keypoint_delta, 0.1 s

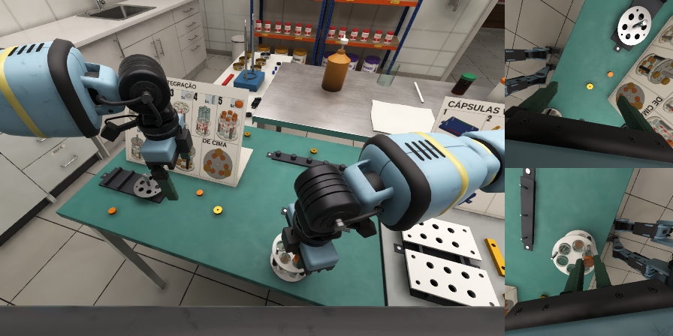R 98 453 173, 0 100 0, 20 0 -98, 19. L -164 366 325, 1 100 1, 1 -1 100, 110. Base. Head 0 47. Camera 562, 0 73 68, 100 0 0

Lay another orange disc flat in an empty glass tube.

R500509500504500482496500518 L500500500 B500500500
